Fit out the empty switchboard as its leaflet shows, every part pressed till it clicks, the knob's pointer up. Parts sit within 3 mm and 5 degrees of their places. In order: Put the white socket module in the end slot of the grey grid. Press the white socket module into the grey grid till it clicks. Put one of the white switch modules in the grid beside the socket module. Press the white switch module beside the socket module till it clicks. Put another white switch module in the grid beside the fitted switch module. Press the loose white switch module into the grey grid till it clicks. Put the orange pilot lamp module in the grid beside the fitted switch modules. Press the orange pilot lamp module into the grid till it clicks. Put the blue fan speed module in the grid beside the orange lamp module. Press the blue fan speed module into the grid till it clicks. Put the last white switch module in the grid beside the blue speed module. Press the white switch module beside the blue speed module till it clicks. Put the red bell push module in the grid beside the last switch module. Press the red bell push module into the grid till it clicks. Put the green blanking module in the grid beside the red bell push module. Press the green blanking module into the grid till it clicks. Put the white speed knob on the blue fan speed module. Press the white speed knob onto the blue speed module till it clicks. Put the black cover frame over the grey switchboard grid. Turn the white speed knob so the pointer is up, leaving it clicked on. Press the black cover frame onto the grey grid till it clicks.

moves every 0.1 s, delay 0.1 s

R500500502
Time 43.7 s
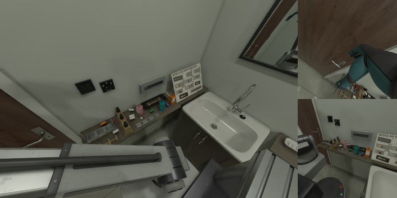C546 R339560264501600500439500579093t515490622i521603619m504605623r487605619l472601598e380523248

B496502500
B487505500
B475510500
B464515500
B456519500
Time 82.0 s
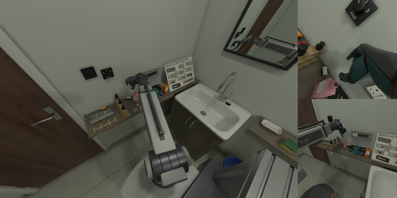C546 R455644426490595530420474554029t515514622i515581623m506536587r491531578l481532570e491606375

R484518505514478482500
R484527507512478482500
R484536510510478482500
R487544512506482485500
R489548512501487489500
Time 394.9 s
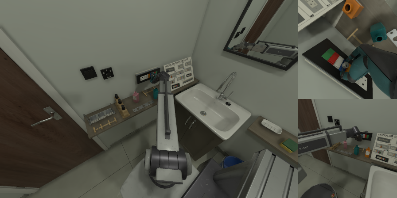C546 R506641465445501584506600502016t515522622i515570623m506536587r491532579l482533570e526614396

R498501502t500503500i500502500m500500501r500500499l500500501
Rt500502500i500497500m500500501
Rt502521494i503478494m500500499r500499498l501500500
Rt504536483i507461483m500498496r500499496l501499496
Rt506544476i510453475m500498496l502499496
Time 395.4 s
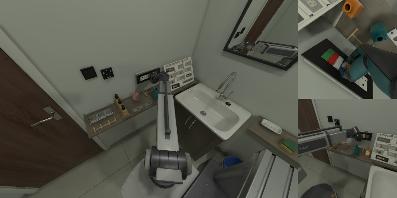C546 R506641465445501584506600502011t515525622i515565623m506536586r491531577l482532570e526614396

Rm500498496r500499496l502500496
Rm500498496r500499496l502500496
Rm500499496r500499496l501499496
Rm500499496r500499496l501499496
Rm500499496r500499496l500499496
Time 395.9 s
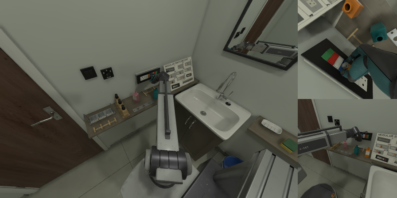C546 R506641465445501584506600502008t516525622i516565623m507533579r492530572l484531562e526614396

Rm500499496r500499496
Rm500499496r500499496l500501498
Rm500500496r500500496
hold
hold
R498500501m500501498r500500497l501500500
R499500500
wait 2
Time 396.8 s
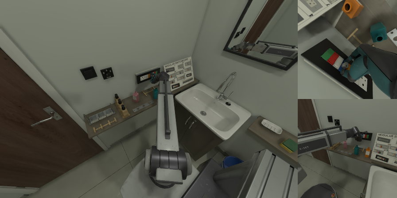C546 R506641465445501584506600502008t516526622i516565623m507533570r492528565l483531556e526614396

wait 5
Rt505541477i509455477l500500501
R500500499t503530488i505470489m500500505r500500503l500500505
Rt500510497i501493498m500499509r499502509l500501512
Rt499500500i499505500m500503513r499501508l500501509
Ri499506500m500503510
Rr500501503l500500502
Rm499501503r500501503l500500502
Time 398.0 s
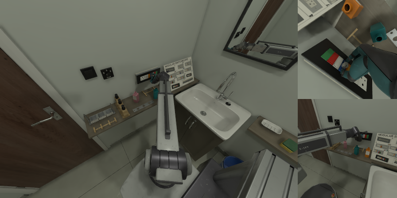C546 R506641465445501584506600502012t515525622i515570623m507535584r491530574l483531565e526614396

Ri500500501m499501502l500500502
Rr500501502l500501502
R500500500l500501502
Rt500503500i500497500l500501503
Rt500503499i500495499
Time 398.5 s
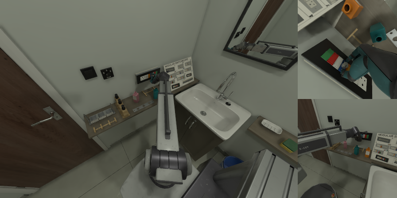C546 R507641465445501584506600502013t515525622i515570623m506536586r491531578l482532569e526614395

Rt501513496i502485497m501499498r500499497l501500500
Rt500502500i500498500m500500501r500500499l500500501
Rt501507498i501494499m500500499r500500498l500500501
Rt503522491i504477492m500499497r500499496l500500498
R499501501t505534482i507464484m500498496l501499496
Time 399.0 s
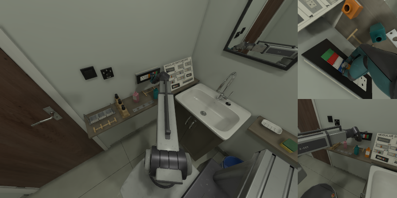C546 R507641465445501584506600502002t515532621i516562622m506536586r491532578l482532569e526614395

Rt504529485i506470487m500498496r500499496
Rt505535479i507463481m500498496r500499496l502500496
Rt507537478i508462479m501499496r500499496l502500496
Rt507539476i509458477m501499496r500499496l501500496
Rt508539476m500499496r500499496l500499496
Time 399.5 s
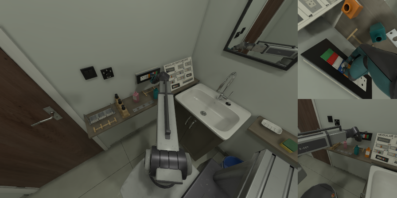C546 R506642465445501584506600502000t514534620i516561622m507533579r492530572l484531562e526614396

R500500502i509458476m500499496r500499496l500499496
Rm500499496r500499496l500500497
Rm500499496r500500496
hold
Rm500500497r500500497
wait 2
R498501504
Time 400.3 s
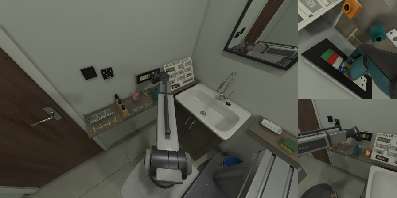C546 R506641465445501584506600502000t514535620i516562622m507532571r492528565l483531557e526614396

R497501505
R496501506
R496501507
R496501507
hold
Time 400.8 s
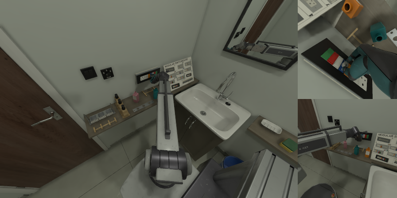C546 R506641466445501584506600502000t514536620i516562622m507532571r492528565l483531557e525614397

hold
R496501508
R495501509
hold
hold
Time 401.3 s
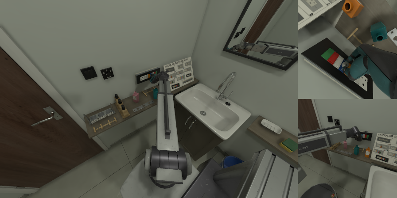C546 R505641466445501584506600502000t514536620i516562622m507532571r492528565l483531557e525614398

R498501505
R500501501
R503501496
R505501493
R505501494
hold
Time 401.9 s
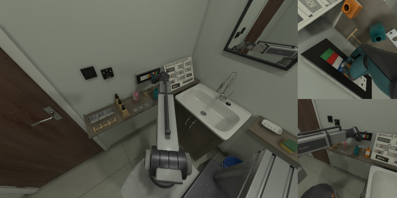C546 R507641464445501584506600502000t515535620i516561622m507532571r492528565l483531557e526614395

hold
Rt510537476i509459475m500500499r500501497l501500500
Rt509526484i509462475r500500498l501500500
Rt508516492i505475486m500500503r500500502l500500502
R499498501t506492504i500501500m500501507r499501507l500500506
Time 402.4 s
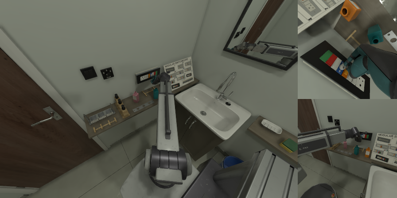C546 R508642463445502584506600502000t510550614i518551619m507533570r492529564l483531556e527614394

Rt504473508i497521504m500501513l499501512
Rt504473507i497522504m499503514r499502510l499501508
R499500502t505478506i497519503r500502507
Rm500502506r500501503l500501502
Rt502497501m500501502r500501502l500501504
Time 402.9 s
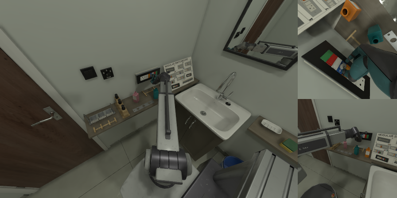C546 R508641463445501584506600502012t513526621i515570623m506536584r491531576l482531566e527614394

Rm500500502
hold
hold
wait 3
R498500503502500497500t500505500i500497500
R496500505504500493500t500506500i500496500
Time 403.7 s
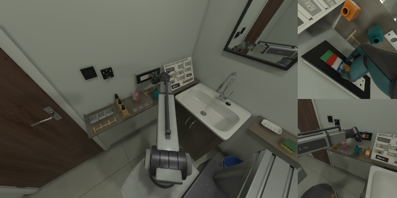C546 R508641463445501584506600503016t515523622i515572623m506536587r491532579l482532570e527614394

R496500505506500490500i500495500
R497500504507500490500t500506498i501495499m500500499r500500499
R497500503505500494500t501517494i502483496m500499497r500499496l501500498
R497500503t500503499i500497500m500500499r500500499l500500501
R498500502500500499500t501511497i502489498m500499498r500499497l501500499
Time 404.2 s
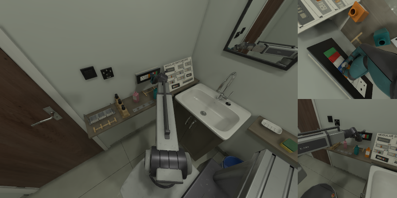C546 R506641465445501584520597512001t515533621i516562622m506536585r491531577l482532569e523615393

Rt503522491i504477493m500498496r500499496l501499497
Rt503527487i505471489
Rt504527487i505470488m500498496r500499496l502499496
Rt506536478i508460479m500499496r500499496l502500496
Rt506538476i508459477m501499496r500499496l501500496
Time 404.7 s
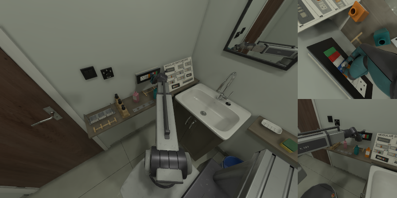C546 R506641465445501584520597512000t516534620i516561622m506533581r492530573l483531565e522615393

Rt507542474i510455474m501499496r500499496l501499496
Rm500499496r500499496l500500496
Rm500499496r500499496
Rm500499496r500499496
Ri510454473m500500497r500500496l500500498
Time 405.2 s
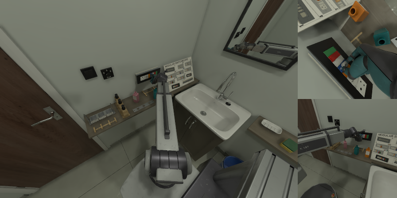C546 R506641465445501583520597512000t516536621i516562622m507532574r492528567l483531558e522615393

hold
R501501502499500501500m500501498r500500497
R500501503496500506500
R500501503493500511500
R500500503491500513500
R500500503491500514500
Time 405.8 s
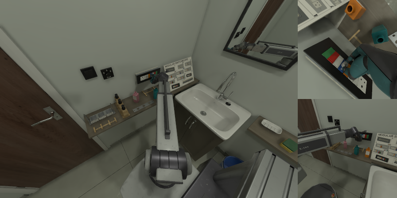C546 R506641465445501583510599505000t514536621i516562622m507533571r492528564l483531556e524615395

R499501503491500514500
R499501502491500513500
R499501502494500508500
hold
R499500502499500501500t515540474m500500499r500501498
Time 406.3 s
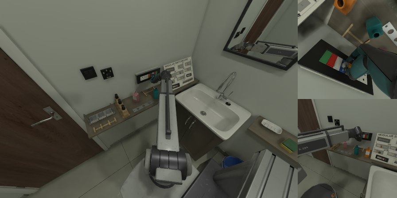C546 R506641465445501584490599492000t509537620i517561622m507533571r492528564l483531556e529614399

hold
hold
R499501501503500495500
R499501501506500491500t512532483i507464483r500500499
R499501501505500493500t504512496i502487497r499500500
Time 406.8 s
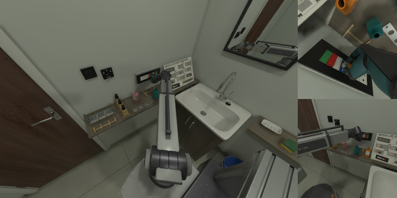C546 R506641465445501584495600495000t511536620i517561622m507533570r492529563l483531556e529614399

Rt499500500i500501500r499500500
Rr500500499
Rt499501499i500501500r501500500
Rt500500499
Rt500498499i500502500
Rt501492500i499507500m500500505r499500503l500500503
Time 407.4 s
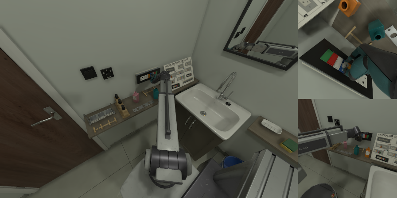C546 R506641465445501584498600498000t510533620i517564623m507533570r493529564l483531556e528614397

Rt503491501i498508500m500501510r499499505l500500509
Rt505491502i499505500m499502510r499501508l500500506
R500500500t505491502i499503500m500501505l500500506
R502500496502500496500t503494501m500501503r500501504l500502507
R505500492504500493500t500499500m500501503r500501503
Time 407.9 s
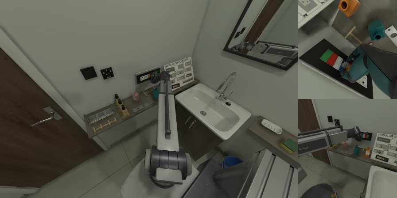C546 R506641465445501584499600498016t515522622i515572623m507534580r492529573l482530564e528614397

R503500494504500494500t499502500r500501503l500502505
R501500498m499501503r499501503
Rm500501503
Rm500501503
hold
Rt500497500i500504500
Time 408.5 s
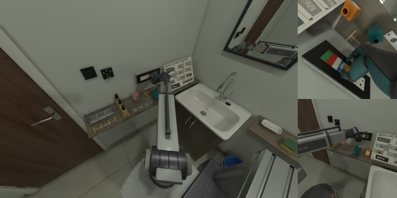C546 R508641463445501584506600502016t515523622i515572623m507536585r491531578l482532570e527614393

Rt500487502i500515500m500501501
Rt500476501i500524497
Rt500472500i501525496
Rt500480498
Rt500489498
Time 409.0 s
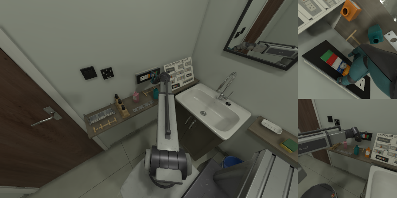C546 R508641463445501584506600502056t515497623i515599620m507537587r491531578l482532570e527614393

Ri500503499
hold
Rt500502500i500498501
Rt500506500i499495502
Rt500509500i499492502
Rt500510500i500491502
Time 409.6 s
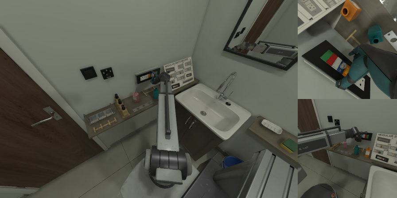C546 R508641463445501584506600502059t515494622i515600620m507537587r491531578l482532570e527614393

Rt500509499i500491500
Rt500510492i500491495
Rt500511487i500491489
Rt501509487i501491485
Rt501509491i501490489
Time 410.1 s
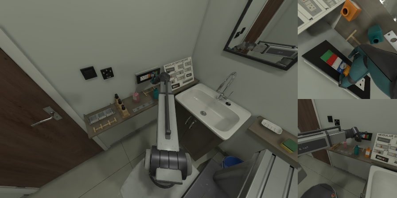C546 R508641463445501584506600502034t515511612i515584614m507537587r491531578l482532570e527614393

Rt501509494i501490494
Rt501505497i501496498
Rt500504498i500497500
Rt500502500i500497500
Rt501511497i502488496m500499497r500500497l501499498
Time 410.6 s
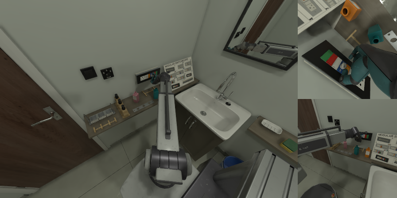C546 R508641463445501584506600502019t517522605i517574605m507537587r491531578l482532570e527614393

Rt500502499i500498500m499500500r500501500l500500501
Rt501507498i501494498m500499499r500500499l501500500
Rt500496501i499504502m500500502r500500501l500501502
Rt500497501
hold
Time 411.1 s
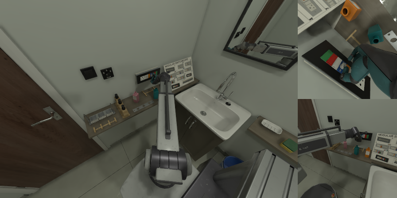C546 R508641463445501584506600502010t517527604i518568604m506536586r491531578l482532570e527614393

hold
R495501505t500501500i500498500l501500500
R491501509t500502499i500498499
R490501512t500508498i501492497m500499497r500499497l501499498
R492500512t500501500i500499500m500501500r500500499l501500500
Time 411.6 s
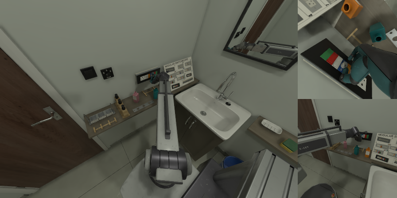C546 R506641465445501584506600502011t517526604i517569605m506536587r491531578l482532570e526614395

R493500510t501505499i501495499m500500498r500500498l501500499
R495500507t500498501i499503501m500501502r500500501l500501502
R496500505r500500501
R496500505
Rt500498501i499503502
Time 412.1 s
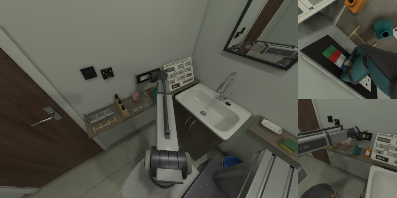C546 R503641469445501584506600502007t517529603i518566604m507536587r491531578l481532570e523614400

Rt500497501
Rt500497502i499503503
Rt500496502i499504503
Ri499505503
Ri499505503
Rt500496502i499506504
R498500503
R498500502t500499502i499502503
R498501502t500503501i500497501
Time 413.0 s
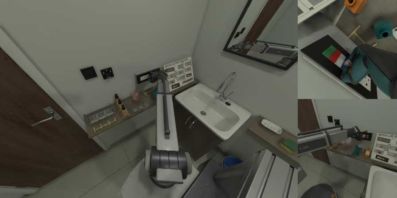C546 R503641469445501584506600502010t517526604i518566605m507536587r491531578l481532571e523614400

Rt500504500i500496500
Rt500506499i500495499
Ri501495499
Rt500502500
Rt501502498i501496498m500500499r500500499l501500500
Rt502512494i503487493m500498496r500499496l501499497
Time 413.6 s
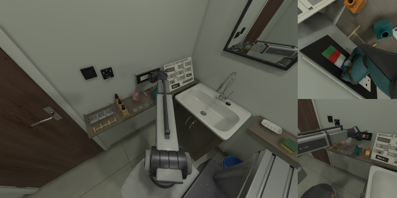C546 R503642469445501584506600502003t517531604i519562604m507536587r491531578l481532571e523614399

Rt503521488i505480485l502499496
Rt503523487i504478484m500498496r500499496
Rt502525485i503477483m500498496r500499496l502500496
Rt502526484i505479484m500498496r500499496l501499496
Rm500499496r500499496l501499496
